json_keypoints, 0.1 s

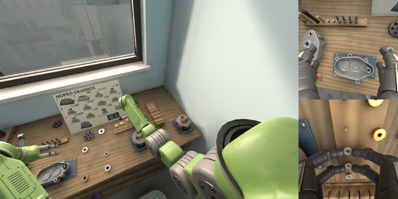R 584 -132 21, 0 -14 -99, 100 -4 0, 13, tips 18 -15 130, 18 14 131, -18 14 130, -18 -13 131. L 512 393 165, 40 14 -91, 3 -99 -15, 126, tips 18 74 147, 18 -74 147, -18 -74 147, -18 74 147. Base. Camera 107 -32 772, 63 -28 -72, -41 -91 0
{"right": {"points": [584.7, -114.9, 139.9, 567.8, -131.1, 21.0, 600.6, -132.3, 21.1], "thumb": [18.2, -15.1, 130.4], "index": [18.4, 13.7, 130.6], "middle": [-18.4, 13.6, 130.4], "ring": [-18.4, -13.5, 130.6]}, "left": {"points": [464.3, 376.0, 273.8, 513.9, 321.2, 154.3, 510.0, 465.7, 175.7], "thumb": [18.4, 74.0, 146.6], "index": [18.4, -74.1, 146.5], "middle": [-18.4, -74.1, 146.5], "ring": [-18.4, 74.1, 146.5]}, "base": [0.0, 0.0, 0.000]}

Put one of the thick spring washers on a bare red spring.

{"right": {"points": [584.5, -114.9, 140.1, 574.0, -131.3, 21.3, 594.0, -132.0, 21.3], "thumb": [18.2, -12.1, 128.4], "index": [18.4, 7.7, 127.6], "middle": [-18.4, 7.6, 127.4], "ring": [-18.4, -7.5, 127.6]}, "left": {"points": [464.5, 375.9, 273.8, 513.9, 321.0, 154.3, 510.1, 465.5, 175.7]}}
